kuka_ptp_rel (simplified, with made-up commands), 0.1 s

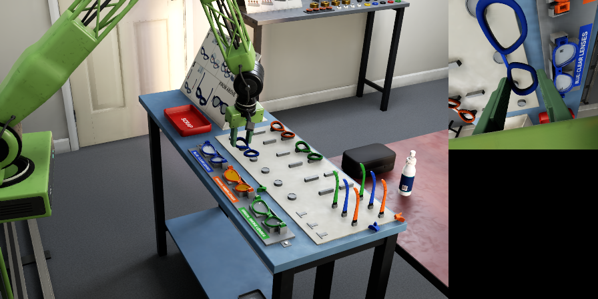R joints -5 42 116 27 25 60, 762 103 918, -3 19 -98, -98 -18 -1, 43. Torso joints 699. Base. Camera 342 -1297 1705, 22 85 -49, 97 -25 1

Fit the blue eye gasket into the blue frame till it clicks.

PTP_REL {A1 -1.21, A2 -0.58, A3 2.29, A4 2.35, A5 -1.67, A6 -1.31}
GRIP(33.2)
